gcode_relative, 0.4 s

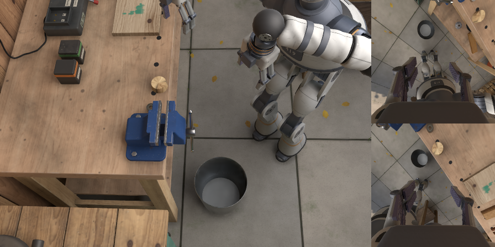R 362 -247 1100, 6 6 -100, 13 -99 -5, 80. L 351 53 1128, -4 -15 -99, -3 -99 15, 74. Camera 839 434 2064, -24 -37 -90, -74 67 -8

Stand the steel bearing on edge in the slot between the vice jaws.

T1 G91 G1 X68.5 Y4.1 Z-56.7 A4.3 B-8.2 C12.5 S59.5
T2 G91 G1 X19.5 Y-3.4 Z-12.8 A-14.5 B2.5 C-3.8 S29.6
